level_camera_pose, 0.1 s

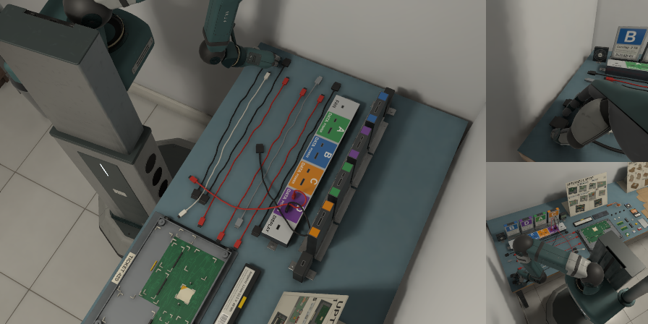R -18 1418 1074, 27 77 58, 91 0 -42, 16, tips 16 25 125, 15 70 126, 7 44 74. Base. Camera 1431, -7 89 45, 100 7 0
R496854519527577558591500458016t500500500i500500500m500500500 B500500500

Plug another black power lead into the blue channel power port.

R495855519527577558591500458010t499505500i500494500m500500499
